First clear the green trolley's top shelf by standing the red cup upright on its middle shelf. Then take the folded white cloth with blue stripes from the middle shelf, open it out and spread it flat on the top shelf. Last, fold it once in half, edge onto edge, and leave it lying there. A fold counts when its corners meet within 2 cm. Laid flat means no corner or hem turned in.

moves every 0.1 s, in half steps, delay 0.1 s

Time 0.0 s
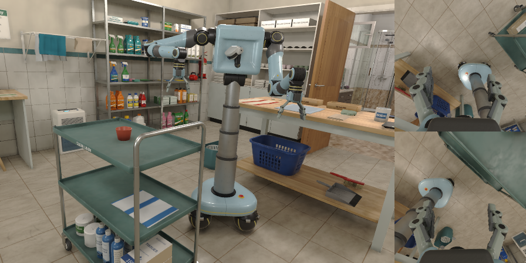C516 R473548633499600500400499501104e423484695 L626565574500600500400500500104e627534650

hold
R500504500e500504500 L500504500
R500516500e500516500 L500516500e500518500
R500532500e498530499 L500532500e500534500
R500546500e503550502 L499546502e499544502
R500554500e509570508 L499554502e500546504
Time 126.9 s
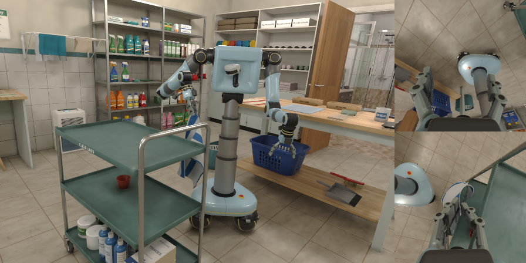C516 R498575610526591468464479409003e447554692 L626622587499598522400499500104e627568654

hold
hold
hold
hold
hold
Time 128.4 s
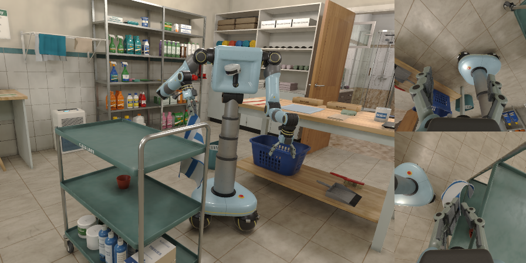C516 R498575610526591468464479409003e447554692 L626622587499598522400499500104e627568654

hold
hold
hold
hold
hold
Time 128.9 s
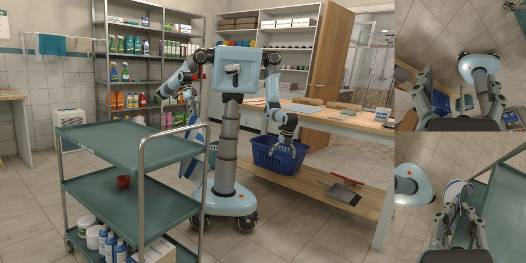C516 R498575610526591468464479409003e447554692 L626622587499598522400499500104e627568654

hold
hold
hold
hold
hold
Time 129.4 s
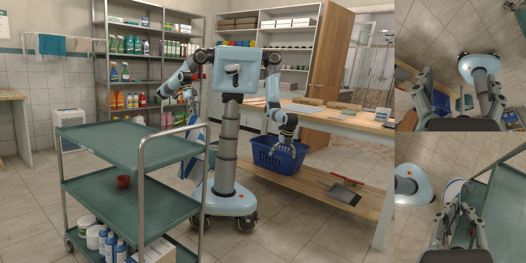C516 R498575610526591468464479409003e447554692 L626622587499598522400499500104e627568654

hold
hold
hold
hold
hold
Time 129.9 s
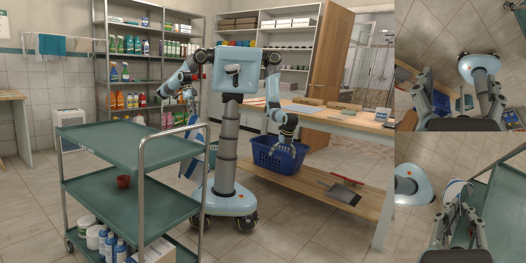C516 R498575610526591468464479409003e447554692 L626622587499598522400499500104e627568654

hold
hold
hold
hold
hold
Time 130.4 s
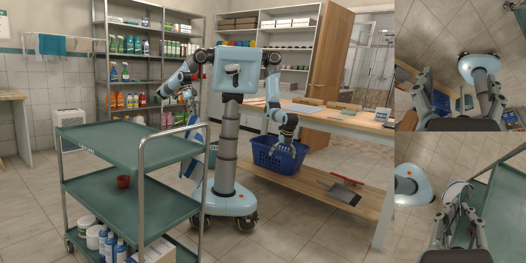C516 R498575610526591468464479409003e447554692 L626622587499598522400499500104e627568654

hold
hold
hold
hold
R499502501501508499500
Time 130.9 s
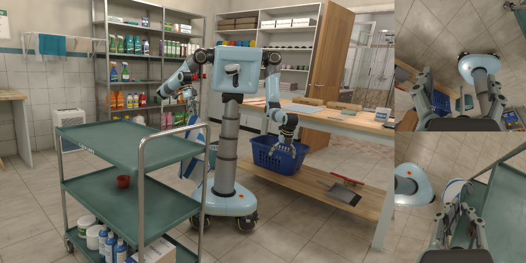C516 R498575610526591468464479409003e447554692 L626622587499598522400499500104e627568654

R499506501506518497500
R497510503508528494500
R497510503508534494500
R496512504510536496500
R499512504511536494500
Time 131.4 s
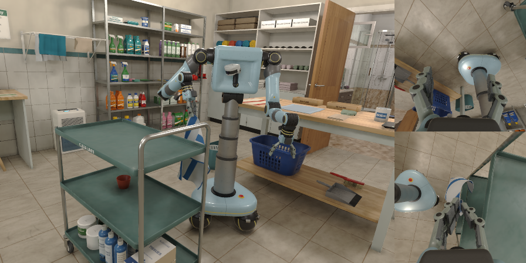C516 R497577611522592468444485419003e451558693 L626622587499598522400499500104e627568654

R497512503511536494500
R496512504510536496500
R497512506508534494500
R499512504510534493500
R497510503511536494500
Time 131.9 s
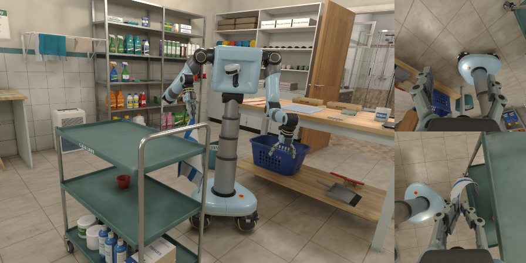C516 R497581612517594470419496441003e457562694 L626622587499598522400499500104e627568654

R496510504510536496500
R496510504510536496500
R496510504511536494500
R497508503508536494500
R499508501507534493500
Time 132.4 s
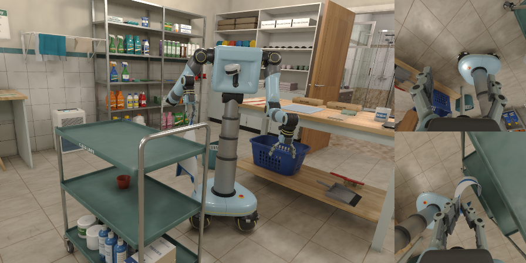C516 R495584613513596475404505472003e463566693 L626622587499598522400499500104e627568654

R497506503506536494500
R496506501504536493500
R497506503504536493500
R497506503504536493500
R497506503504536493500
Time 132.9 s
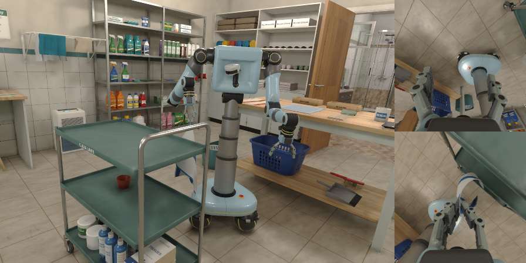C516 R495586613510596475401512507003e465567694 L626622587499598522400499500104e627568654

R497506503504536493500
R496504501504536493500
R496504501504536493500
R496504501504536493500
R497504500504536493500
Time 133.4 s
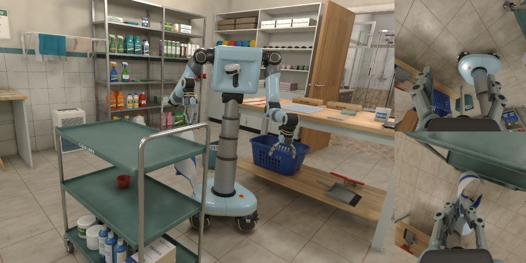C516 R494588613508597475410518540003e466567695 L626622587499598522400499500104e627568654

R497504500503536494500
R496504501503538494500
R496502501504538493500
R496502501504536493500
R496502499504536493500
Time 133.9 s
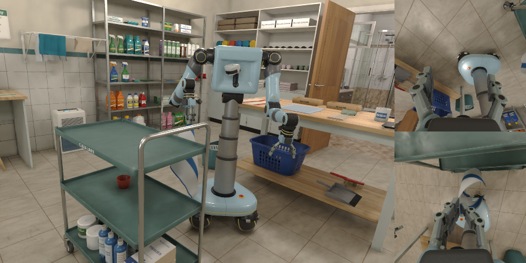C516 R493589614506597476431521570003e467568695 L626622587499598522400499500104e627568654

R496502499504536493500
R496502499504536493500
R494502500501536493500
R494502500501536493500
R496502499503536494500
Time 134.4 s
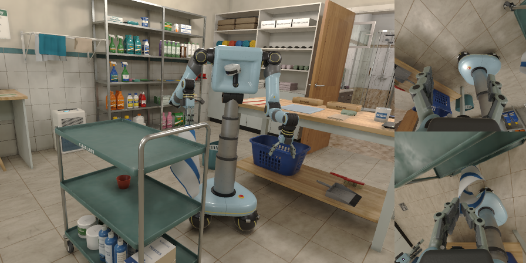C516 R491590613504597477461523589003e467568695 L626622586499598522400499500104e627568654

R496502499503536494500
R496502499503536491500
R493502499503536491500
R494500497501536493500
R494500497501536493500
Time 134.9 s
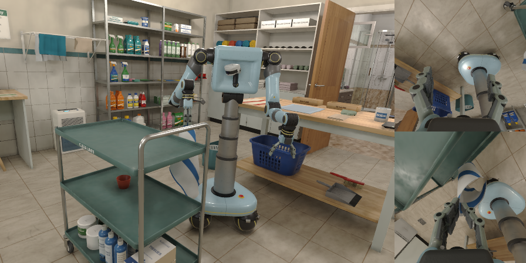C516 R490590613503598478491522597003e467568694 L626622587499598522400499500104e627568654

R494500497501538493500
R494500497503538494500
R494500497503536494500
R494500497503536491500
R494500497503536491500
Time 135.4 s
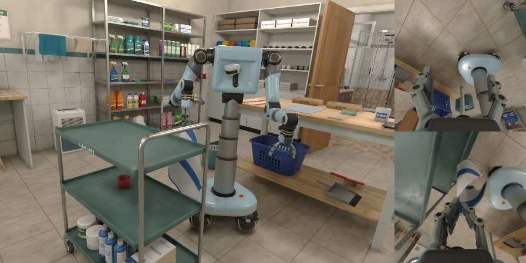C516 R488591612502598479530519593003e466568693 L626622586499598522400499500104e627568654

R494500497501536493500
R494500497503534494500
R496500499501520496500
hold
R500500503500502500500
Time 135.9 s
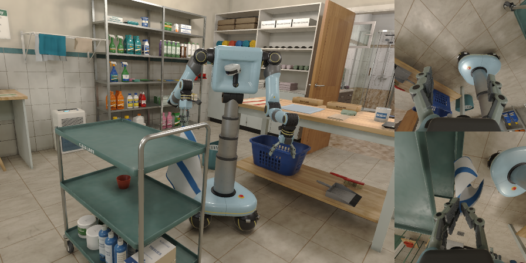C516 R487591611502598480555516582003e465567692 L626622586499598522400499500104e627568654

hold
hold
hold
R499498499501508499500
R499498499500516497500
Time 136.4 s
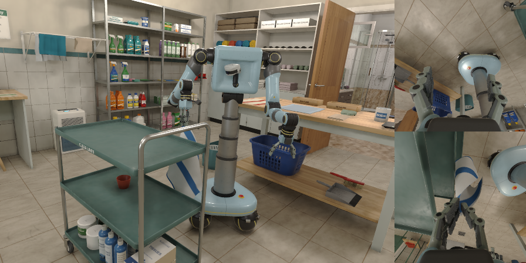C516 R487591611502598480556515581003e465567692 L626622587499598522400499500104e627568654

R499500499500512497500
hold
hold
hold
hold
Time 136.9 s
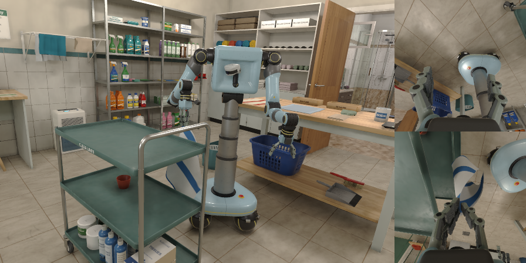C516 R487591611502598481562514577003e465567692 L626622587499598522400499500104e627568654

hold
hold
hold
hold
hold
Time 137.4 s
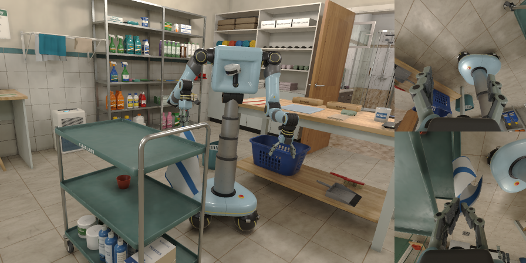C516 R487591611502598481562514577003e465567692 L626622587499598522400499500104e627568654

hold
hold
hold
hold
hold
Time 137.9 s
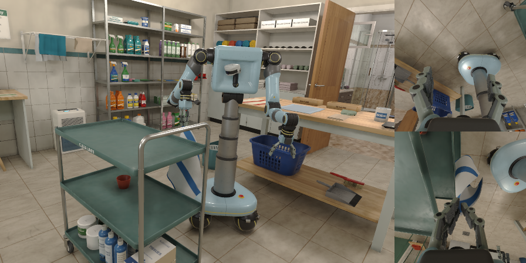C516 R487591611502598481562514577003e465567692 L626622587499598522400499500104e627568654

hold
hold
hold
hold
hold
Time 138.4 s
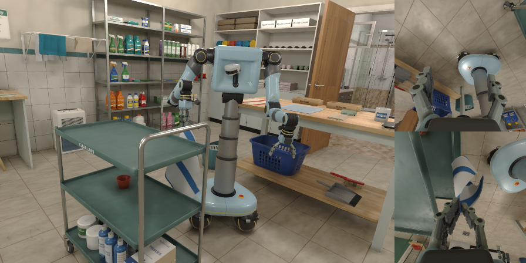C516 R487591611502598481562514577003e465567692 L626622587499598522400499500104e627568654

hold
hold
hold
hold
hold
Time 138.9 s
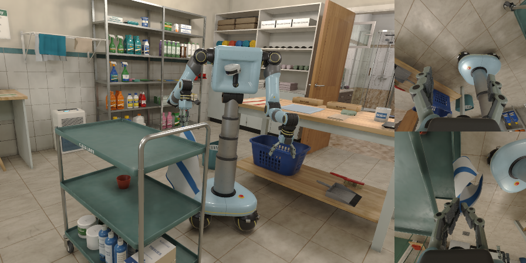C516 R487591611502598481562514577003e465567692 L626622587499598522400499500104e627568654

hold
hold
hold
hold
hold
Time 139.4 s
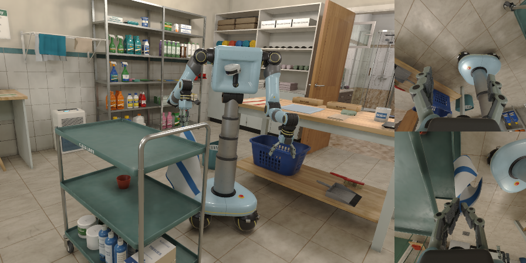C516 R487591611502598481562514577003e465567692 L626622587499598522400499500104e627568654

hold
hold
hold
hold
hold
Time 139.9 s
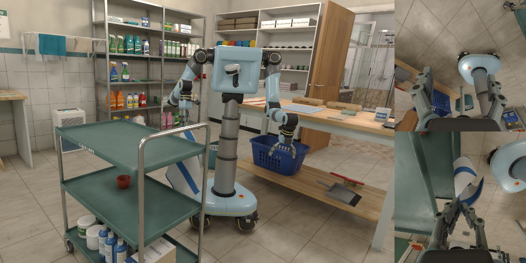C516 R487591611502598481562514577003e465567692 L626622587499598522400499500104e627568654

hold
hold
hold
hold
hold
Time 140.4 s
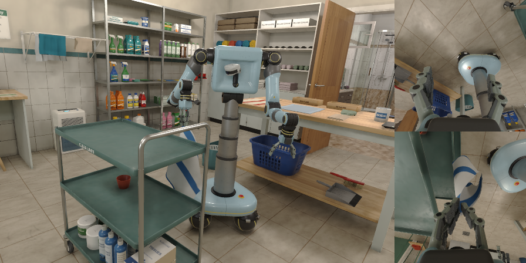C516 R487591611502598481562514577003e465567692 L626622587499598522400499500104e627568654

hold
hold
hold
hold
hold
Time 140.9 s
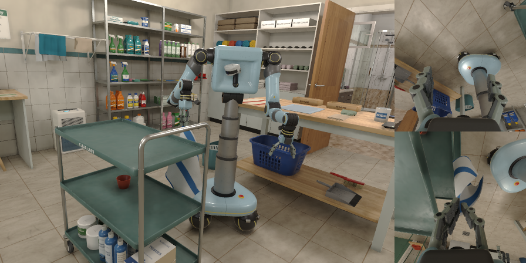C516 R487591611502598481562514577003e465567692 L626622587499598522400499500104e627568654

hold
hold
hold
hold
hold
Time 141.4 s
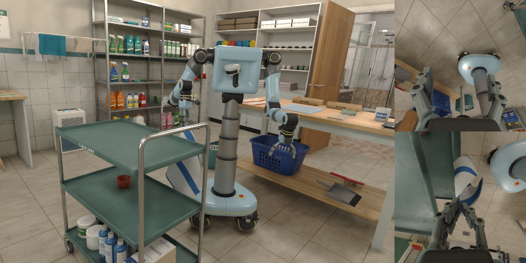C516 R487591611502598481562514577003e465567692 L626622587499598522400499500104e627568654

hold
hold
hold
hold
hold
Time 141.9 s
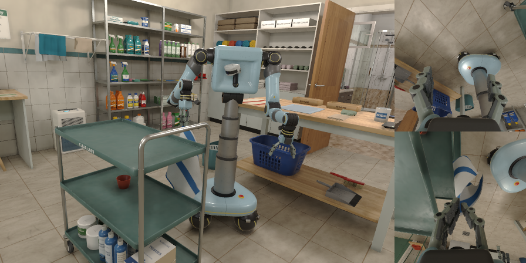C516 R487591611502598481562514577003e465567692 L626622587499598522400499500104e627568654

R491502492503502500500
R481506482506502497500
R473508471507502496500
R467508465510502496500
R467508462511500494500
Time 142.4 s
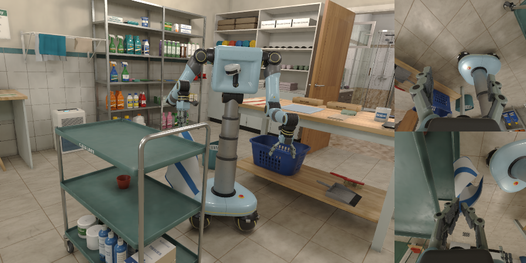C516 R482593606503599485563509577003e462565685 L626622587499598522400499500104e627568654

R467508462510500496500
R465504461510500496500
R465502461510500496500
R465502461508500494500
R467502462508498494500
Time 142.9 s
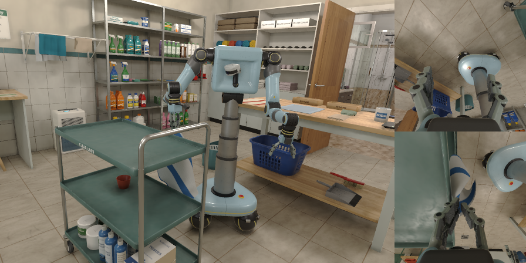C516 R473595595509600496563497577003e460561672 L626622587499598522400499500104e627568654

R467502462510498496500
R467504462511498494500
R467508459513500496500
R465510461513500496500
R467510462511500497500
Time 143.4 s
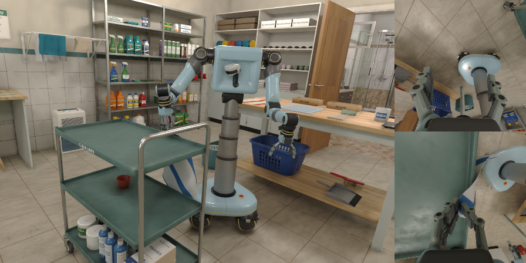C516 R463596585515599508562484577003e463556656 L626622587499598522400499500104e627568654

R467510462508500500500
R467508459506500503500
R468508461
R473506468501498504500
R477504475
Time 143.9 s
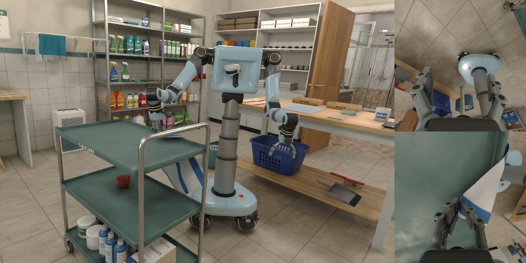C516 R455599575516597515561478576003e467548642 L626622586499598522400499500104e627568654

R487502485499500504500
hold
hold
hold
hold
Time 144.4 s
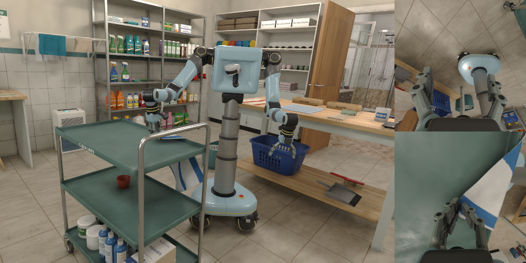C516 R452600572515598515561479576003e467547639 L626622587499598522400499500104e627568654

hold
hold
hold
hold
hold
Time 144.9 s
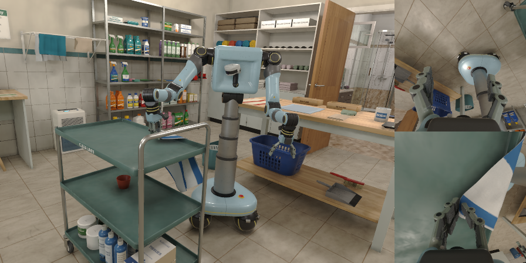C516 R452600572514598515561479576003e467547640 L626622587499598522400499500104e627568654

hold
hold
hold
hold
hold
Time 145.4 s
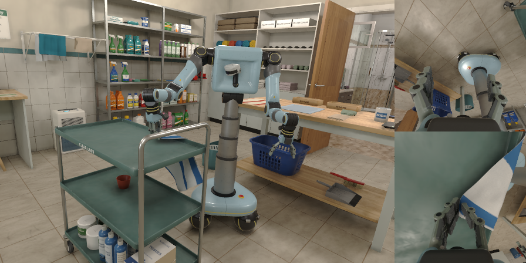C516 R452600572514598515561479576003e467547640 L626622587499598522400499500104e627568654

hold
hold
hold
hold
hold
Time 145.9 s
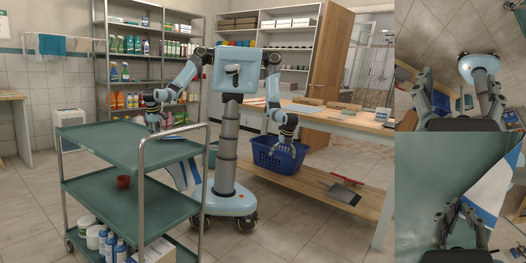C516 R452600572514598515561479576003e467547640 L626622587499598522400499500104e627568654

hold
hold
hold
hold
hold
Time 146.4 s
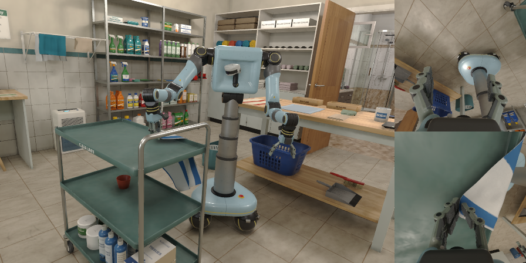C516 R452600572514598515561479576003e467547640 L626622587499598522400499500104e627568654

hold
hold
hold
hold
hold
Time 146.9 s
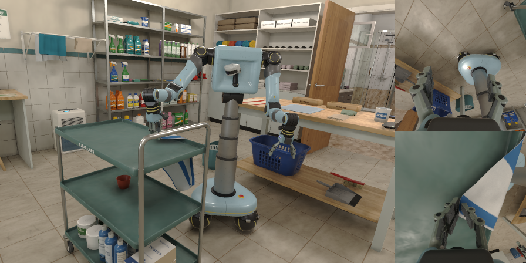C516 R452600572514598515561479576003e467547640 L626622587499598522400499500104e627568654

hold
hold
hold
hold
hold
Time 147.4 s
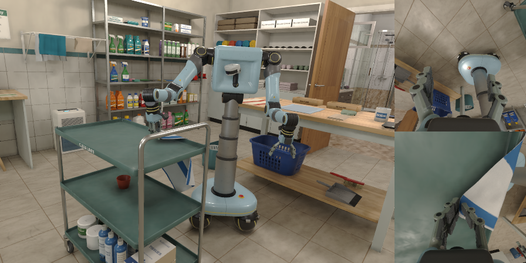C516 R452600572514598515561479576003e467547640 L626622587499598522400499500104e627568654

hold
hold
hold
hold
hold
